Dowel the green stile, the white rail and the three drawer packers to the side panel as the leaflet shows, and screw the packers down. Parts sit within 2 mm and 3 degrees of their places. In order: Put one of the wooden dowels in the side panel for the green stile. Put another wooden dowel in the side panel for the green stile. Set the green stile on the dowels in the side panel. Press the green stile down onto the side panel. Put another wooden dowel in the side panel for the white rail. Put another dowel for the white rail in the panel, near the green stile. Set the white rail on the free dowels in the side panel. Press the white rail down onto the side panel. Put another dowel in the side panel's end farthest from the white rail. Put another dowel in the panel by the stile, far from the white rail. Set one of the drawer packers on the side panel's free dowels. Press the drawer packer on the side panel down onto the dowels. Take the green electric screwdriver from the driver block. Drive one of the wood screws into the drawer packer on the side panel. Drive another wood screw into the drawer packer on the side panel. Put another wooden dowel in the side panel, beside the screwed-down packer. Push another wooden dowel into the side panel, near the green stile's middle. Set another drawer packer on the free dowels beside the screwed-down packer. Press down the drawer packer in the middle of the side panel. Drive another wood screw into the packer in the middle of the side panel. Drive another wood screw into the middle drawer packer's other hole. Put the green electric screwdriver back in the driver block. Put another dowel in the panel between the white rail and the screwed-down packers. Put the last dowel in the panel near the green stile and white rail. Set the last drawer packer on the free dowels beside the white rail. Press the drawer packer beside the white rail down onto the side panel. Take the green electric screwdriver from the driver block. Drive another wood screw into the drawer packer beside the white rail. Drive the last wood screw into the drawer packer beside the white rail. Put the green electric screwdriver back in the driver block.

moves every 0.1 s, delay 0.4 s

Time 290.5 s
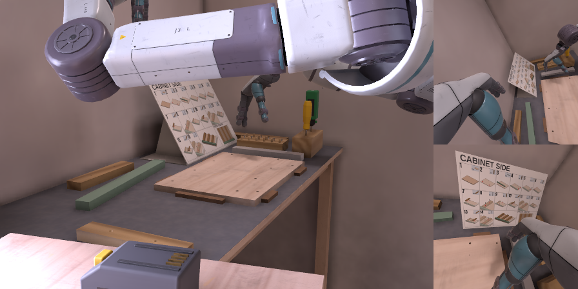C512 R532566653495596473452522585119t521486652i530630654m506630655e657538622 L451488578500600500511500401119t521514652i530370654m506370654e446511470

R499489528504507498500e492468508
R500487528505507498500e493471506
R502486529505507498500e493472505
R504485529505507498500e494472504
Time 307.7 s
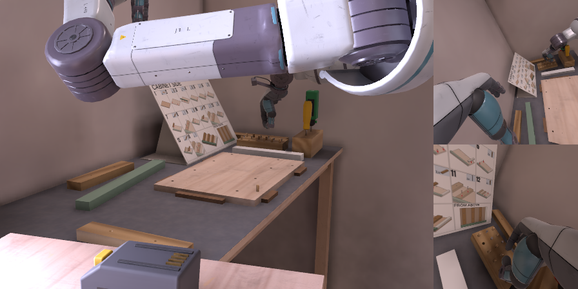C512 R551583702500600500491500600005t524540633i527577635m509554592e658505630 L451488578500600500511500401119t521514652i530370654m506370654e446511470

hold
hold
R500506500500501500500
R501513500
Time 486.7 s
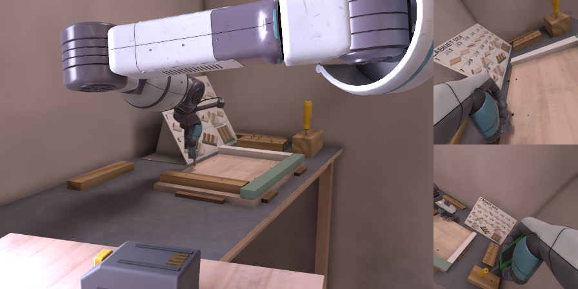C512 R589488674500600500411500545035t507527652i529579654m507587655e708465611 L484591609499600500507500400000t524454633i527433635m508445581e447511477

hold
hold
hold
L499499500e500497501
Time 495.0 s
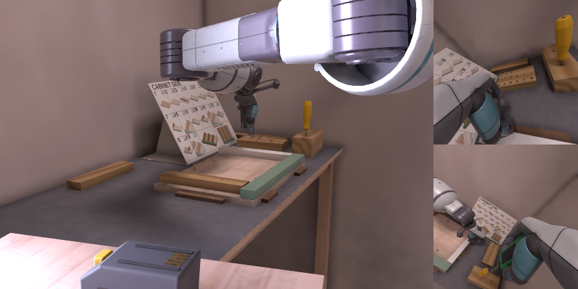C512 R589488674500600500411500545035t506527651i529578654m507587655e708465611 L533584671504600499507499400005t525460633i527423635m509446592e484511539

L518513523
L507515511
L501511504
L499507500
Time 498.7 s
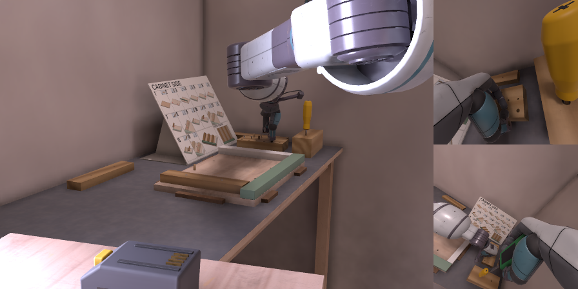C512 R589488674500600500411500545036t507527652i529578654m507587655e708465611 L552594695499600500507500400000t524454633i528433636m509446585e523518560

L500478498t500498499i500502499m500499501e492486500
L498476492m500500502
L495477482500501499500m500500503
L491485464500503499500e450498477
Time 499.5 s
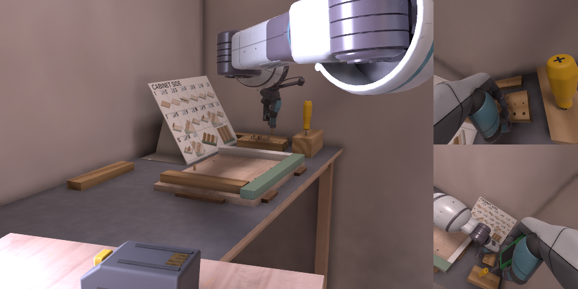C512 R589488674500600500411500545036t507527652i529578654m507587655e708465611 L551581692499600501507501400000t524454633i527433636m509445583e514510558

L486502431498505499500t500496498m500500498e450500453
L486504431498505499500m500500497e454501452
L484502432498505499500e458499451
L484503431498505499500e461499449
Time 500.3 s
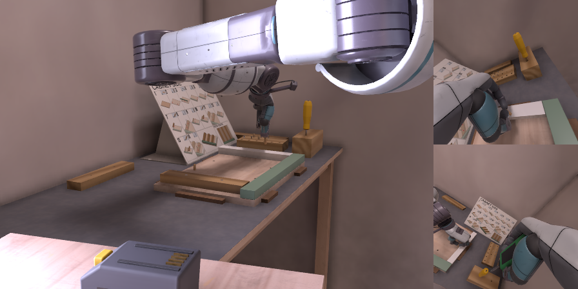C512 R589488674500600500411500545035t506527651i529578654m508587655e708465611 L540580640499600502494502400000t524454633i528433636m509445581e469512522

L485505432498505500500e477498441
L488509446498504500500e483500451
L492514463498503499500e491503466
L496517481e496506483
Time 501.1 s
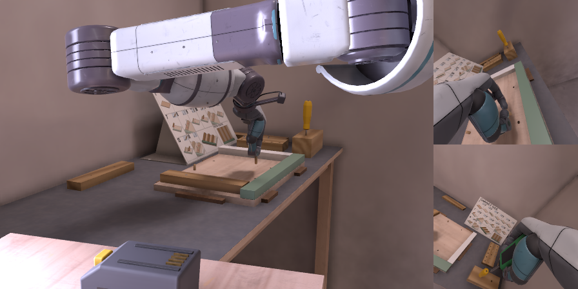C512 R589488674500600500411500545035t506527651i529578654m508587655e708465611 L529584589499600501482501402000t524454633i528433636m509445581e448512479

Lm500500503
hold
L500504501
L501509502
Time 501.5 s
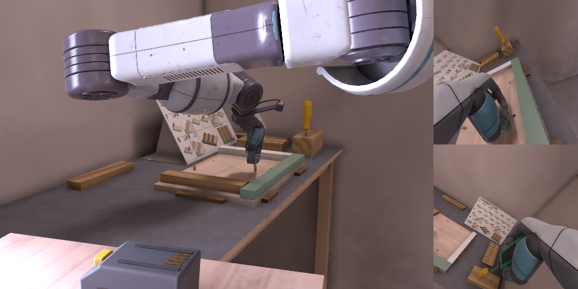C512 R589488674500600500411500545035t506527651i529578654m508587655e708465611 L529588587499600500481500402000t524454633i528433636m509445582e448514477

L501512501
L500511500
L500508499501499500500
L500506500
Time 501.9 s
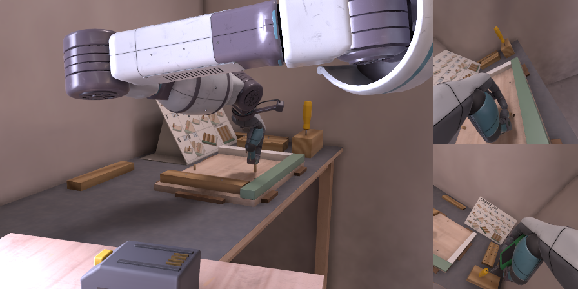C512 R589488674500600500411500545035t506527651i529578654m508587655e708465611 L529589587499600500481500402000t524454634i527433636m509445584e448514477

L500503500
Rt508533491 L500502500
hold
hold
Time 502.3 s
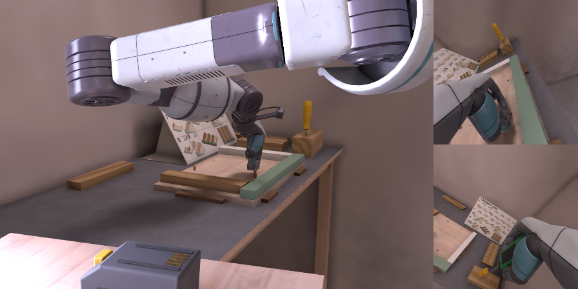C512 R589488674500600500411500545035t506527651i529578654m508587655e708465611 L529594588499600500481500402000t524454634i527433636m509445584e448517478

L500499500
L500496500i501503498
hold
L500497501
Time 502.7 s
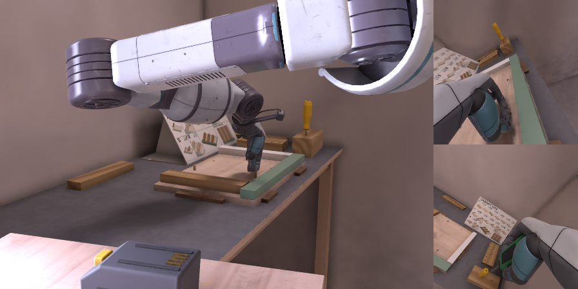C512 R589488674500600500411500545035t507527651i529578654m508587655e708465611 L529594588499600501482500402000t524454634i527433636m509445584e449518477

L500500501
L500501500m500500501
L500503500
L500505500
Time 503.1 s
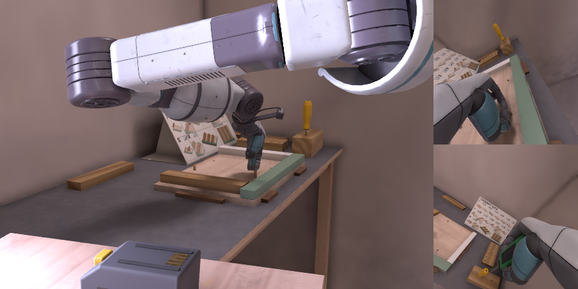C512 R589488674500600500411500545035t507527651i529578654m508587655e708465611 L529593588499600500482500402000t524454633i528435635m509445584e449518477

hold
Li500502499m500500499
Lt500496499m500500498
Li500503499m500500497
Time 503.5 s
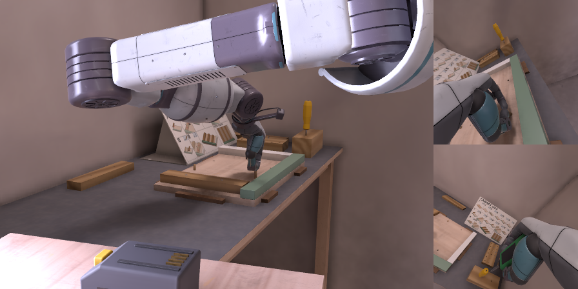C512 R589488674500600500411500545035t507527651i529578654m508587655e708465611 L529594588499600501482500402000t524454633i528435635m509445585e449518477

L500502500
L500499500m500500498
L500496500t501496498
L500495500
Lt500498499i500501499m500500501
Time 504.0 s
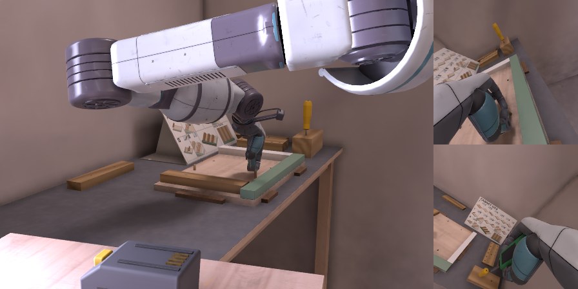C512 R589488674500600500411500545035t507527651i529578654m508587655e708465611 L529594588499600501482501402000t524454633i528435635m509445583e449518477

L500500499t500498500i500501500m500500502
L500502499t500498499i500502499e500497501
L500504499t500497499
L500504500t501497499m500500499
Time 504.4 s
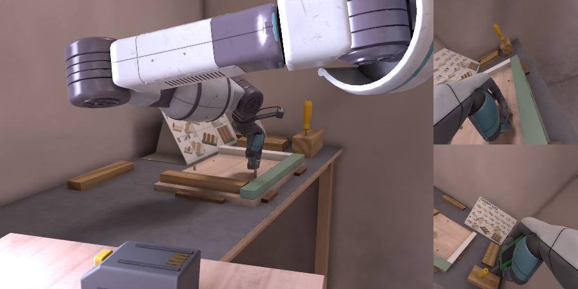C512 R589488674500600500411500545035t507527651i529578654m508587655e708465611 L529593588499600500482500402000t524452633i528436635m509445581e448518477

Li501503499
Lm500500498
hold
hold
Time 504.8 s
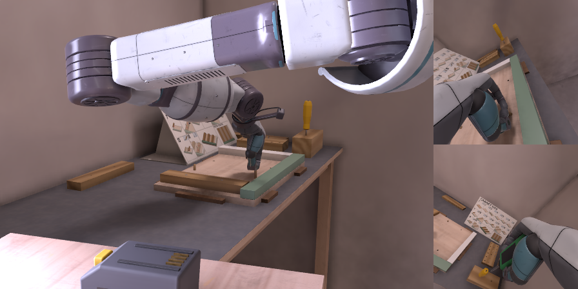C512 R589488674500600500411500545035t507527651i529578654m508587655e708465611 L529594588499600500482500402000t524452633i528436635m509445583e448517478

L500501499499499500500i500501499m500500501
L499500498t500502500i499495500m500500505
L499500498t500507501i498489501m500501509
L499500499500499500500t500509501i498488501m500501509
Lm500500506
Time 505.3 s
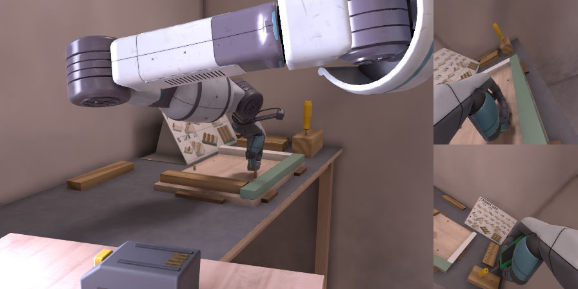C512 R589488674500600500411500545035t507527651i529578654m508587655e708465611 L529594588500600500482500402000t524452633i529436635m509445581e449517478

L501500500t500503500m500499503
L501501500
L500503500
L500504499
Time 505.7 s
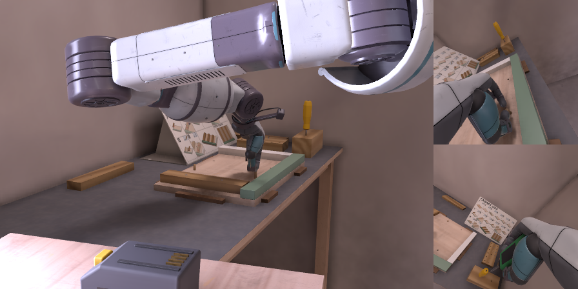C512 R589488674500600500411500545035t507527651i529578654m508587655e708465611 L529594587500600500483499401003t524459634i527425635m509446591e448517477

L500504499
hold
hold
hold
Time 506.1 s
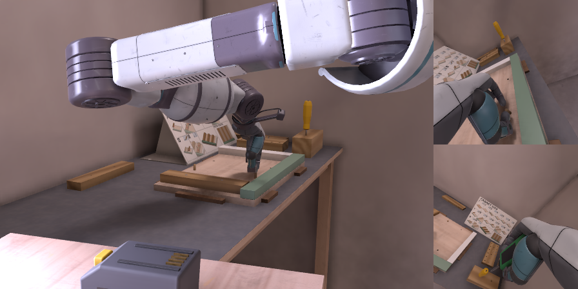C512 R589488674500600500411500545035t507527651i529578654m508587655e708465611 L529595587500600500483499401006t524461633i526423636m509445593e449518478

Lt500495500i500504500
Lt500493500i501505500
Li501505500
Lt500496500i501505500
Li500505500
Lt500497500i500505500
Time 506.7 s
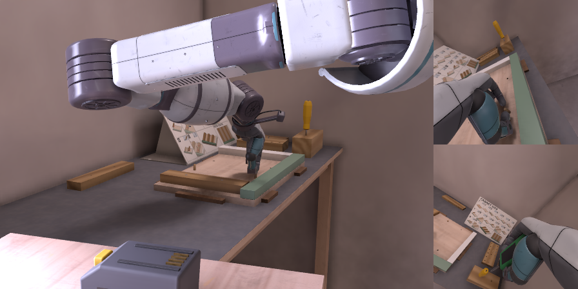C512 R589488674500600500411500545035t507527651i529578654m508587655e708465611 L529595587500600500483499401005t524460634i526424636m509445593e449518477

Lt500501499i500501499
Lt501499498i501502498m500500498
Lt501498498i501503498m500501496
Lt500497499
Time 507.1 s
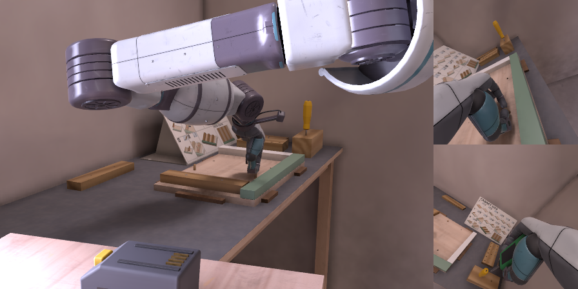C512 R589488674500600500411500545035t507527651i529578654m508587655e708465611 L529595587500600500483499401000t524454634i527430636m509445593e449518477

Lm500500496
Lm500500496
Lm500500496
Lm500500496
Lm500500496
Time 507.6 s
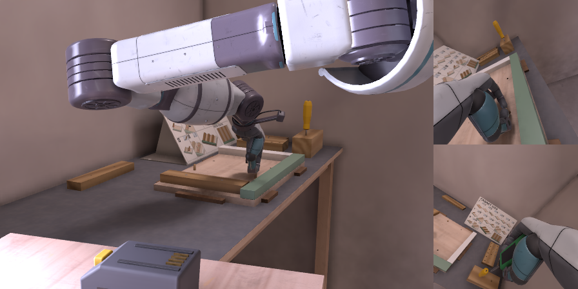C512 R589488674500600500411500545035t507527651i529578654m508587655e708465611 L529595587500600500483499401000t524453633i528431635m509446589e449518477

Lt501493497i501508496m500499498
L500501500t502486493i502514492
Rt509533492i500482493 L500503500t503481489i504518488m500499499
L501505499i502518488m500499498
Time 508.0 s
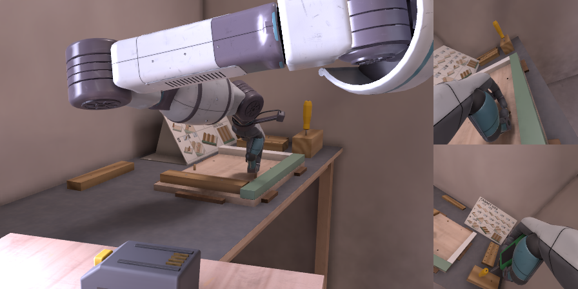C512 R589488674500600500411500545035t507527651i529578654m508587655e708465611 L529595587500600500483499401000t524453633i528431635m509446584e449518477

L501508499t504480489i500519488m500499497
L499510500
L499512500
L499513500
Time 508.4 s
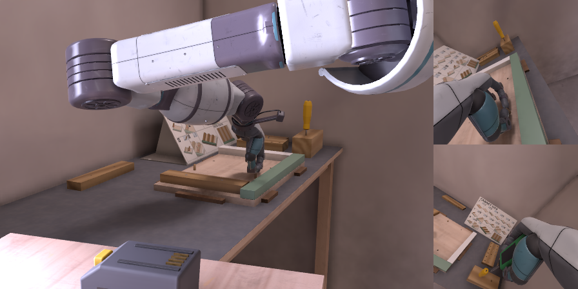C512 R589488674500600500411500545035t507527652i530578654m508587655e708465611 L529595587500600500483500401000t524453633i532432635m509445582e449518477

L499512500
L499511500
hold
hold
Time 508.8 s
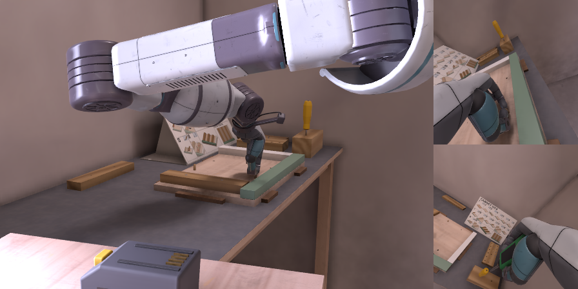C512 R589488674500600500411500545035t508527652i530578654m508587654e708465611 L529597587500600500483500401000t522453633i527432636m509444579e449519477

L499508500t502490495i502510495
L499506500t500499500i500501500
L499503500t500501500i500499500
L499500499
Rt507534491m499485495 L499497499t500502500i500498500
L499495500
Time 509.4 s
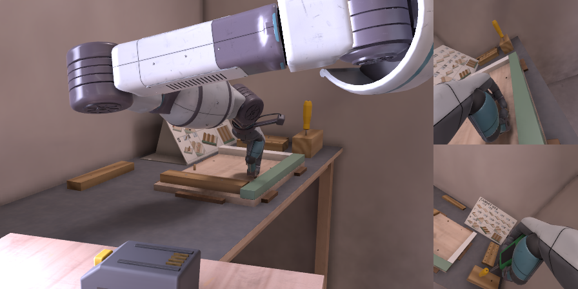C512 R589488674500600500411500545035t508527652i530578653m508587654e708465611 L529597587500600500483500401000t522453633i527432635m509444579e449520477

L500492500t500505500i499495500m500500501
L500489500t501505500i499493500m500501506e498491501
L500483500m500502509e497487501
L500479500t502502501m500502509
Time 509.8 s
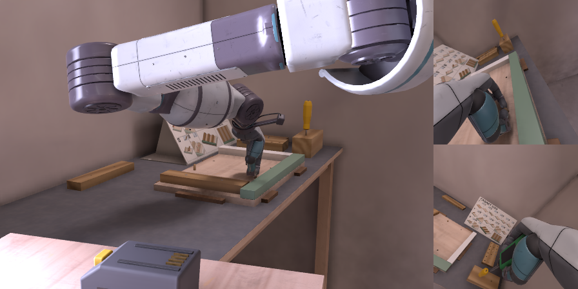C512 R589488674500600500411500545035t508527652i530578654m508587655e708465611 L529597587500600499483499401000t522455633i527430635m509444579e449520477

L501484500m500500507
L501494499
Lm500499503
hold
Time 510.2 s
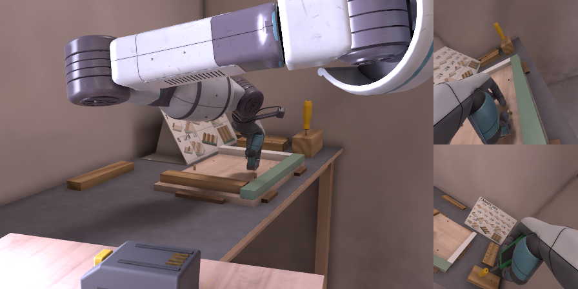C512 R589488674500600500411500545035t508527652i530578654m507587655e708465611 L529592587500600500483500401005t523460633i526423635m509446587e448517477

hold
Lt500504505i499495507m499500505
Lt500517515i499479517m498494527
Lt501538519i500460518m497466552
Lt500541513i503458509m498435552
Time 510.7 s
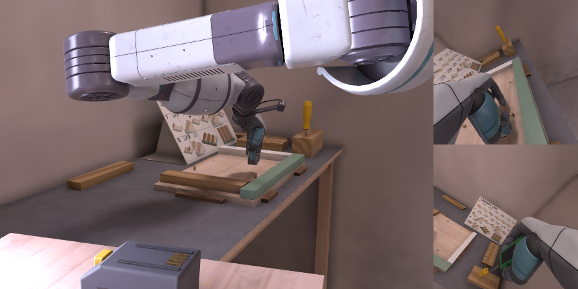C512 R589488674500600500411500545035t508527652i530578654m507587655e708465611 L529589587500600500483500401006t524460634i526423635m509445593e448515477

Lt498532503i504473500m500440530
Lt497518498i504489498m499459508
Lm500482500
Rt506534491
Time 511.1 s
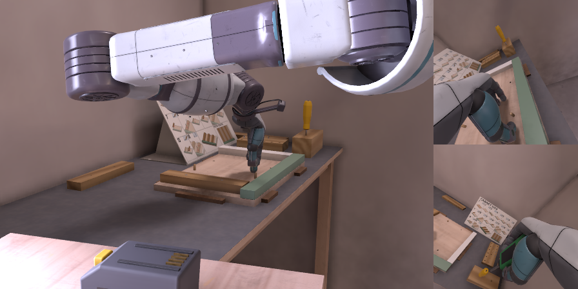C512 R589488674500600500411500545035t508527652i530578654m507587655e708465611 L529589587500600500483500401060t525488652i525389655m507427637e448515477

L498500500t499495501i500501500m500502500
L488499501500496500500t500490501i500505500m500507500
L475498502500491500500t500488501i500507500m500510500
L459498504500485500500t500489500i500506499m500510500
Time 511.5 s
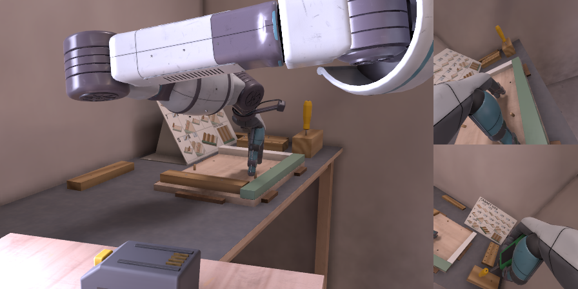C512 R589488674500600500411500545035t508527652i530578654m507587655e708465611 L529589587500600500483500401119t522513652i530372654m506372655e448515477

L445497505500481500500t500490500m500511500e495495478
L437496506501478500500t499489500i500505499m500511500e495494478
L435496506501478501500t500489500i500507500m500511500e496495481
L437497506500478501500t500495500i500510500m500511500e497498485
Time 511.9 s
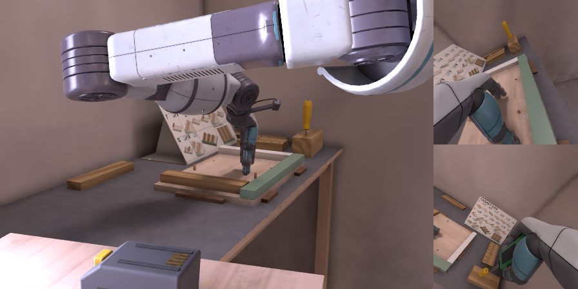C512 R589488674500600500411500545035t507527652i530578653m507587655e708465611 L522588588500600499492499400101t522502653i530381656m506380654e447515475

L437495507500478501500t500497500i500511500m500505500e498497489
L437496506500477501500t500497500i500509500m500504500e499497492
L436497506500477501500i500503500e499497495
L436496506500477501500t500499500m500501500e500498500
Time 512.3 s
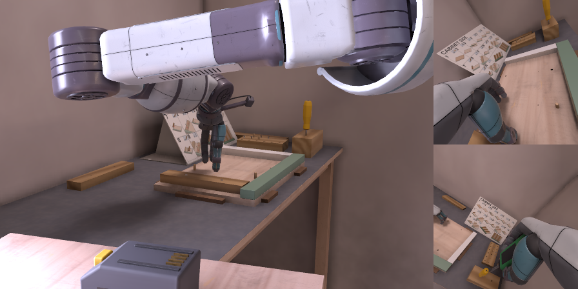C512 R589488674500600500411500545035t507527652i530578653m507587655e708465611 L496587590500600500522500403077t521489653i530389655m506394654e445513466

L437496506500478501500t500492500i500505500m500504500e500499502
L437496507500478501500t500499500i500502500m500501500e500498505
L436496507500478501500t500495500i500504500m500502500e501498509
L437496507500477501500t500502500i500498500m500499500e501499512
